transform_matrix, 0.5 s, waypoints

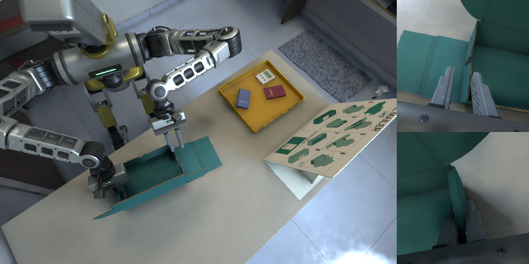R 544 -92 39, 50 2 -86, 5 -100 0, 9. L 463 144 98, 69 1 -73, 2 -100 0, 25. Base. Camera 715 84 854, -33 19 -92, 38 92 5
right matrix: 0.864 0.047 0.502 0.544 0.042 -0.999 0.022 -0.092 0.502 0.002 -0.865 0.039; gripper: 0.009
left matrix: 0.726 0.019 0.688 0.463 0.017 -1.000 0.010 0.144 0.688 0.004 -0.726 0.098; gripper: 0.025
base: 0.000 0.000 0.000

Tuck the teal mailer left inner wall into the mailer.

right matrix: 0.867 0.047 0.496 0.544 -0.029 -0.989 0.145 -0.097 0.498 -0.140 -0.856 0.039; gripper: 0.004
left matrix: 0.767 0.044 0.640 0.410 0.036 -0.999 0.024 0.234 0.641 0.005 -0.768 0.065; gripper: 0.000
